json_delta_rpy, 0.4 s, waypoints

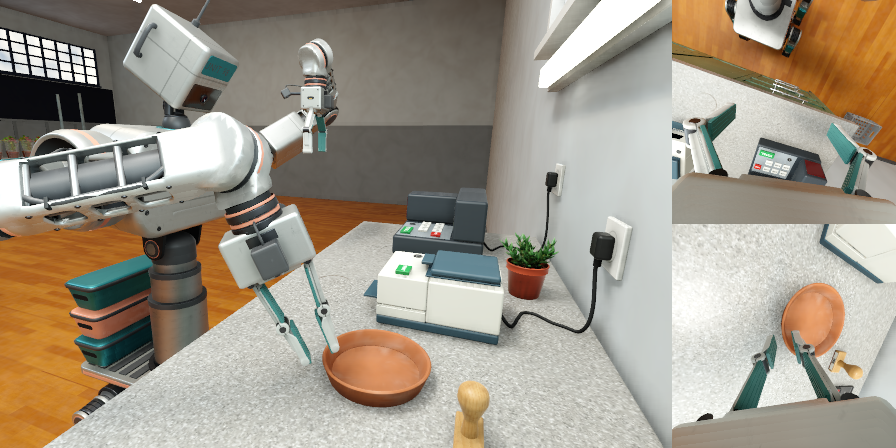R 651 -384 57, 33 19 -92, 80 46 38, 28. L 380 226 281, 0 0 -100, -14 99 0, 144. Camera 828 -781 320, -34 91 -23, 93 36 1

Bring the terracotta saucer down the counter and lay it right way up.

{"right": {"position": {"x": 11.9, "y": 5.4, "z": -35.1}, "rotation": {"roll": 0.1, "pitch": -0.1, "yaw": 0.0}, "grip": 0.11}, "left": {"position": {"x": 0.0, "y": -0.1, "z": 0.0}}}
